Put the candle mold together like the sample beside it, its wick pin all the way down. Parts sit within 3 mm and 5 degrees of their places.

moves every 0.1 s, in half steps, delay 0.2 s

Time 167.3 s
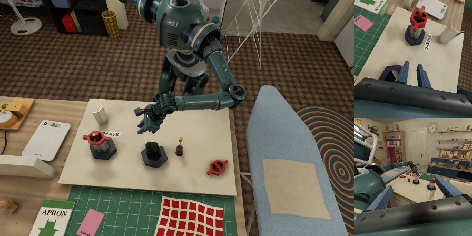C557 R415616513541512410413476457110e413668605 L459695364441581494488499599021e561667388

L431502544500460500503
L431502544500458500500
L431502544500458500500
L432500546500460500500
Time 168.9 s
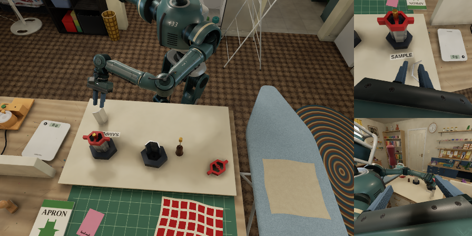C557 R415616513541512410413476457110e413668605 L407700399478582447408501539027e488666404

hold
L500500500
hold
hold
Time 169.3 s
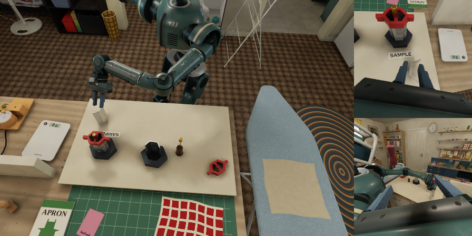C557 R415616513541512410413476457110e413668605 L406702400479582446407500537027e487667404

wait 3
L500512500502498500500
L500526500504498499500
L500536500
L500538500502500502500
L500536500
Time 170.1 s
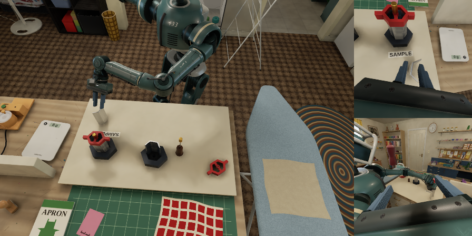C557 R415616513541512410413476457110e413668605 L406705399479583447407499536027e487668405

L500530500
L500518500
hold
hold
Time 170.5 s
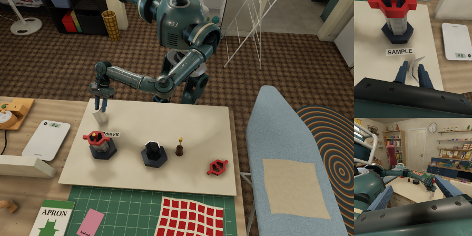C557 R415616513541512410413476457110e413668605 L406712399479583448407499536027e488672405

L500500502500500500473
hold
hold
hold
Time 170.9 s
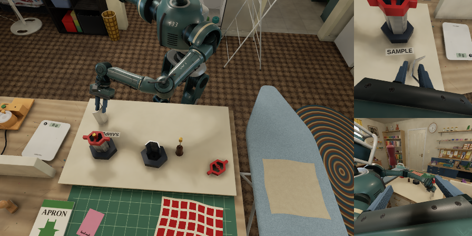C557 R415616513541512410413476457110e413668605 L406713400479583448407498536023e488672405

hold
hold
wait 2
L500478500
L502456498500502500500
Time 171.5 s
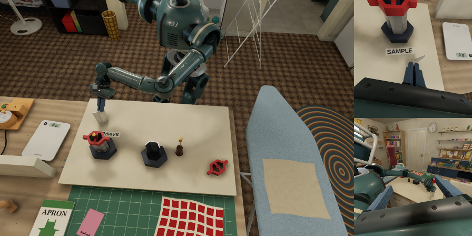C557 R415616513541512410413476457110e413668605 L406713400479583448407498536003e488672405

L514436489500510500500
L530436478500520498500
L546452466500528500500
L553472461500536500500
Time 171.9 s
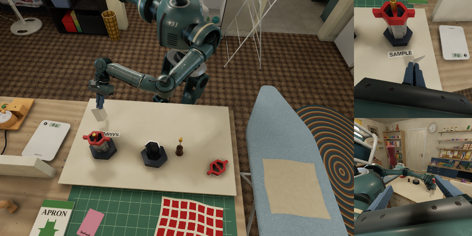C557 R415616513541512410413476457110e413668605 L408704398477583449408499540003e489669403

L557486458500538500500
L557492458500538498500
L557494456500540498500
L552496455500540498500
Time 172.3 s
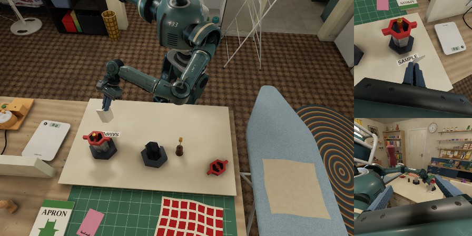C557 R415616513541512410413476457110e413668605 L419698390464583457421499562003e505666392

L550494452500540500500
L545494450500538500500
L542494443500538500500
L537494440500540500500
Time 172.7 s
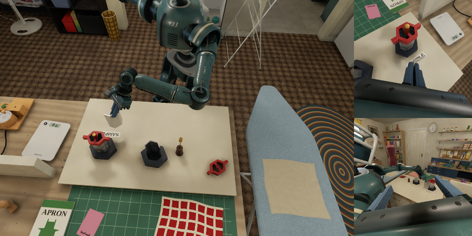C557 R415616513541512410413476457110e413668605 L428697382455583466439499580003e525666386

L532494435500540500500
L530494433500540500500
L525494428498540500500
L522494426498540500500
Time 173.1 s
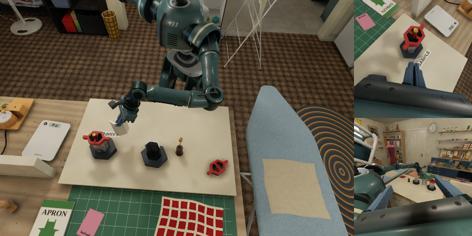C557 R415616513541512410413476457110e413668605 L436695370447582480464499593003e538665384

L522494424500540500500
L526494424500540498500
L541498427498538498500
L558502434498534500500
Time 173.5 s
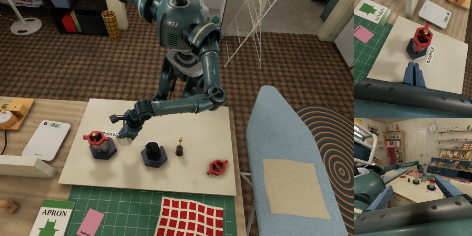C557 R415616513541512410413476457110e413668605 L442694353442582498494498600003e540665384

L574506449498524500500
L581510466500516500500
L582514484
L580514490
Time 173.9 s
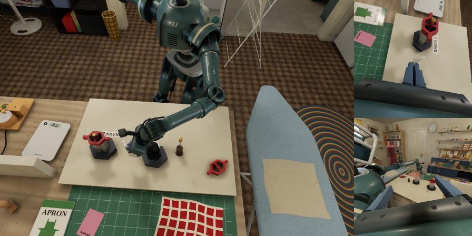C557 R415616513541512410413476457110e413668605 L454695340443582509515500599003e539664384

L571512496
L557510499
L533506500
hold
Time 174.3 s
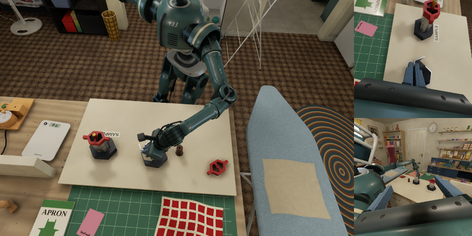C557 R415616513541512410413476457110e413668605 L470697338443582510517500599003e552665385

hold
hold
L500500500500502500500
hold
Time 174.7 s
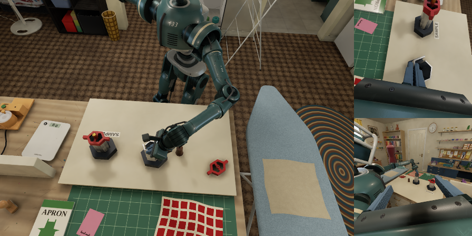C557 R415616513541512410413476457110e413668605 L472698338443582510517500598003e555665386

hold
L500498500
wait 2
L501510506
L505518513500500502500
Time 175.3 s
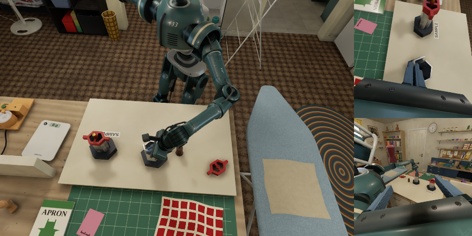C557 R415616513541512410413476457110e413668605 L472698338443582511518500598003e555665386

L507524517
L507522517
L502520512
L501518504
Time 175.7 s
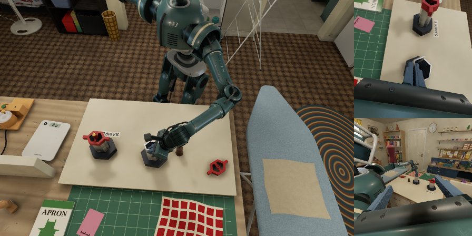C557 R415616513541512410413476457110e413668605 L473701340443581510518500598003e558666387

L500516500
L500516500
L502518500
L502518500
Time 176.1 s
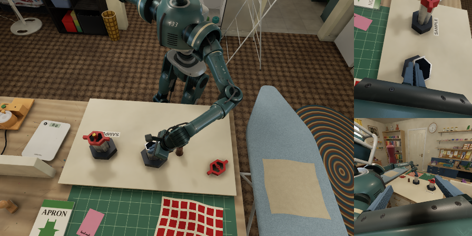C557 R415616513541512410413476457110e413668605 L473705342443581511518500598003e559667387

hold
hold
hold
L500502500500500500515
hold
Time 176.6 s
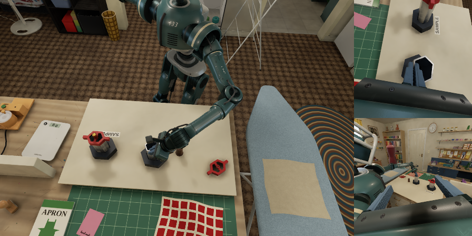C557 R415616513541512410413476457110e413668605 L473708342442581511518500598003e559668387

hold
L500500500
hold
hold
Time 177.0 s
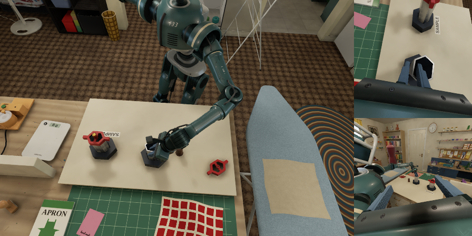C557 R415616513541512410413476457110e413668605 L474708342442581511518500598018e559668387

L500478500
L500454500
L502428498
L507422496500496498506
L524438485500482500500
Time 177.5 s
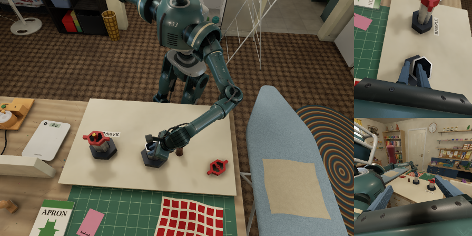C557 R415616513541512410413476457110e413668605 L474705342442581511518500598018e559667387

L544468475500468500509
L557496466500460500500
L557510466500460500506
L555516467500460500500
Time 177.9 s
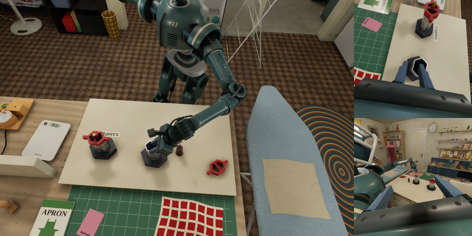C557 R415616513541512410413476457110e413668605 L477692340442581506510500599029e563663388

L557518468500460500506
L557520470500462500500
L558520472500462500505
L560520474500460500500
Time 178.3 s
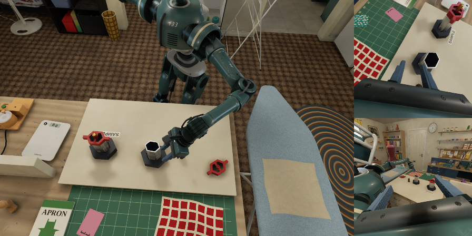C557 R415616513541512410413476457110e413668605 L490694332443581487478500597042e573660392

L561520478500460500506
L562520484500462498500
L563520488500462498506
L564520492500460500500
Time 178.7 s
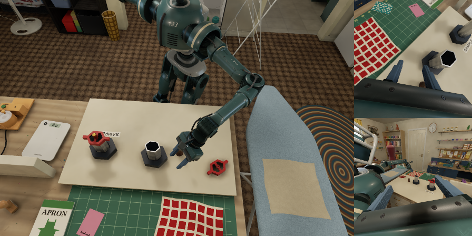C557 R415616513541512410413476457110e413668605 L501698328448581474454499589051e582657396

L564522496500460500506
L565520499500460500500
L566520503500460500505
L569520507500460500500
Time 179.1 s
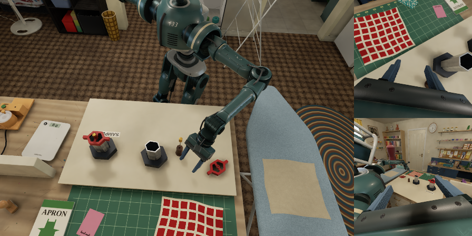C557 R415616513541512410413476457110e413668605 L515702325459582459429500570065e589652402

L569520511500462500506e526482528
L570520515500460500500
L569520517500460500506
L569524519500460500500
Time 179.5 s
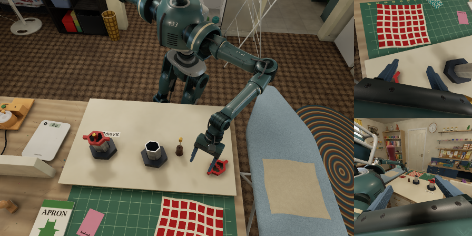C557 R415616513541512410413476457110e413668605 L527706326471582450414500551074e595647408

L569528519500462500505
L569544519500462500500
L562558516500464500500
L541562512502476500500
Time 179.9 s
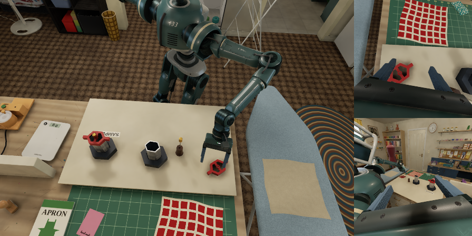C557 R415616513541512410413476457110e413668605 L542711330485582444403500525086e599643413

L520554506502488500500
L507532503
hold
hold
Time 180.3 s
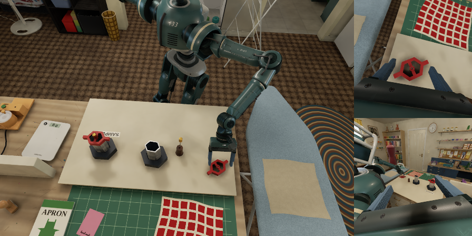C557 R415616513541512410413476457110e413668605 L553723333498582443400500504087e599643413

hold
hold
hold
L500500500
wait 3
L498510500498498500500
L496518499
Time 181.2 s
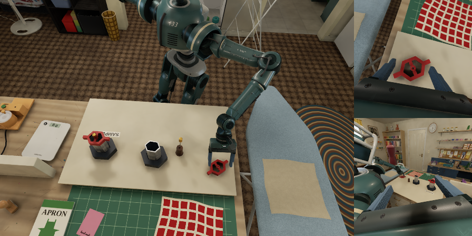C557 R415616513541512410413476457110e413668605 L553725333498582443400500503087e598643413

L494528499500498500500
L496530499
L498530500
L500524500
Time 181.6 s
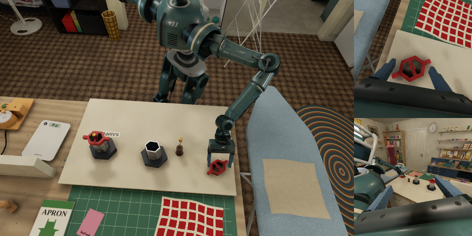C557 R415616513541512410413476457110e413668605 L553727333498582442400500503087e597645411

hold
L500504500
hold
L500500500500500500475
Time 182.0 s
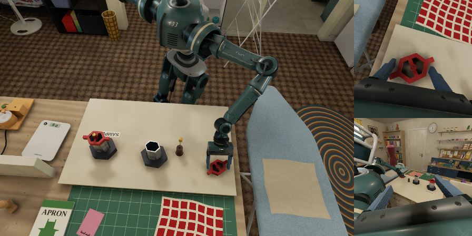C557 R415616513541512410413476457110e413668605 L552733333499582443400500502087e596646409

hold
hold
hold
hold
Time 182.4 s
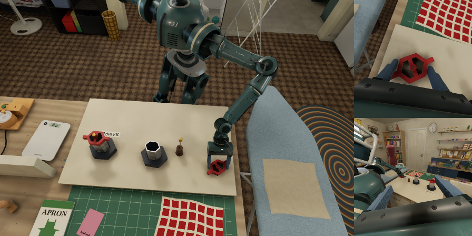C557 R415616513541512410413476457110e413668605 L552733333499582443400500502073e596646409

hold
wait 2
L500478500
L500452500
L500422500
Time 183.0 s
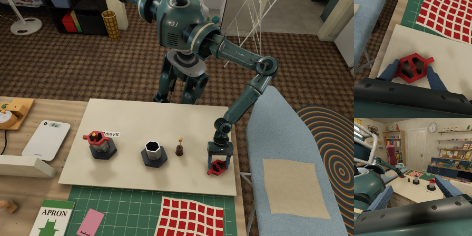C557 R415616513541512410413476457110e413668605 L552733333499582443400500502071e596646409

L494404499500502500500
L470402494500508500500
L445412488500514500500
L417432482500520500500
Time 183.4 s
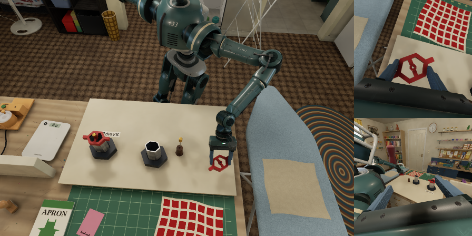C557 R415616513541512410413476457110e413668605 L551716333498582442400500503071e599642414

L398452479500524502500
L390468481500528500500
L387474485500530500500
L385476494498530502500
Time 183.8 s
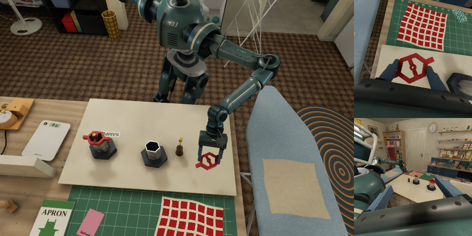C557 R415616513541512410413476457110e413668605 L536704330491582443401500516071e596645410

L385478504498530502500
L387476518500530500500
L390478532500532500500
L393476546500532502500
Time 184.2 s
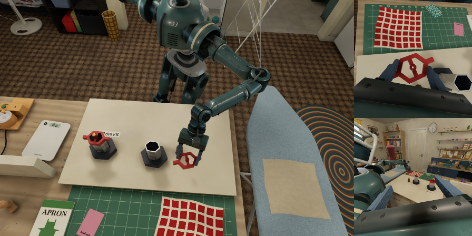C557 R415616513541512410413476457110e413668605 L510698329477582447408499539071e587654400

L398478553500530502500e456518474
L401482558500528502500e452514475
L409490555500526500500
L429506544500522500500
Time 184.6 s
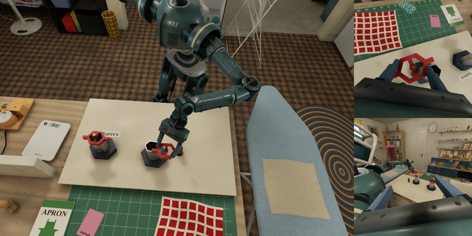C557 R415615513541512410413476457110e413668605 L488694338465582454419499558071e576660393

L453518530500514500500
L480518514500506502500
L494508503
hold
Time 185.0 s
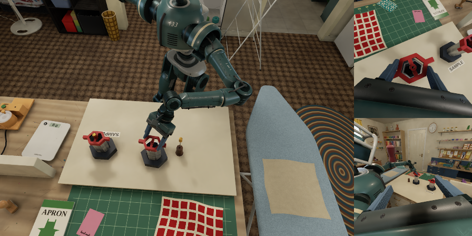C557 R415616513541512410413476457110e413668605 L475695346460582459427499568071e568663390

hold
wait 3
L500510502500500498500
L501518504
L501524504
